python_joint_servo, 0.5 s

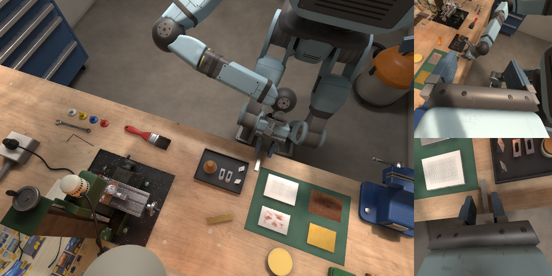R joints 60 32 -93 112 -164 79 90, 550 -101 48, 68 0 -74, 0 -100 0, 32. L joints 33 25 -17 139 -101 81 -6, 406 106 385, 20 -90 -37, -98 -21 -1, 94. Torso joints 389. Camera 880 -189 763, -39 -13 -91, -34 94 1
right.servo_j([1.046, 0.556, -1.631, 1.949, -2.866, 1.387, 1.569])
right.gripper.move(0.032)
left.servo_j([0.572, 0.430, -0.288, 2.432, -1.771, 1.413, -0.097])
left.gripper.move(0.094)
torso.move(0.389)

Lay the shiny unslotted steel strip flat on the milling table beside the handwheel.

right.servo_j([1.075, 0.535, -1.685, 1.855, -2.859, 1.301, 1.593])
left.servo_j([0.576, 0.429, -0.288, 2.432, -1.770, 1.414, -0.094])
torso.move(0.388)
